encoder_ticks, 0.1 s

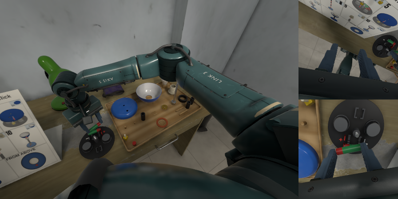R joints 91 -1 -99 80 -88 82 52, 429 86 94, 1 0 -100, -49 87 -1, 49. L joints 106 72 -78 108 104 -114 62, 382 360 301, 1 0 -100, 39 -92 0, 42. Torso joints 320. Base. Head -22 45. Camera 105 -30 500, 66 -26 -71, -37 -93 0
3079,2036,927,2957,1043,2978,2637,49,3259,2868,1158,3276,3230,753,2755,42,320,0,0,2048,1800,2559

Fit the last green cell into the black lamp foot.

3069,2010,921,2931,1036,2967,2832,39,3259,2867,1158,3276,3230,753,2755,42,320,0,0,2048,1801,2559
